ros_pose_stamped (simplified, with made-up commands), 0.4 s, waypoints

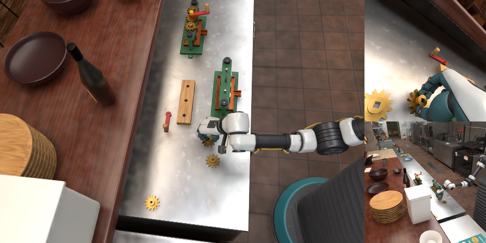R 625 -299 26, 0 0 -100, 90 -44 0, 20, tips 15 28 125, 24 63 126, 6 63 125, -10 40 66, -22 39 59. Base. Camera 641 140 1078, 8 -45 -89, -99 4 -11
pose: {position: {x: 0.6252, y: -0.2989, z: 0.0262}, orientation: {x: 0.850, y: 0.527, z: -0.001, w: 0.001}}
gripper: {position: 0.0199}
thumb: {thumb_x: 0.0149, thumb_y: 0.0281, thumb_z: 0.1249}
index: {index_x: 0.0237, index_y: 0.0627, index_z: 0.1259}
middle: {middle_x: 0.0061, middle_y: 0.0633, middle_z: 0.1251}
ring: {ring_x: -0.0097, ring_y: 0.0401, ring_z: 0.0664}
little: {little_x: -0.0215, little_y: 0.0391, little_z: 0.0594}
base: {forward: 0.0000, left: 0.0000, turn_left: 0.000}

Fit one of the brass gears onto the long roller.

pose: {position: {x: 0.6253, y: -0.2989, z: 0.0256}, orientation: {x: 0.850, y: 0.527, z: -0.001, w: 0.001}}
gripper: {position: 0.0035}
thumb: {thumb_x: 0.0154, thumb_y: 0.0366, thumb_z: 0.1223}
index: {index_x: 0.0232, index_y: 0.0578, index_z: 0.1242}
middle: {middle_x: 0.0061, middle_y: 0.0582, middle_z: 0.1238}
ring: {ring_x: -0.0098, ring_y: 0.0400, ring_z: 0.0660}
little: {little_x: -0.0214, little_y: 0.0391, little_z: 0.0584}
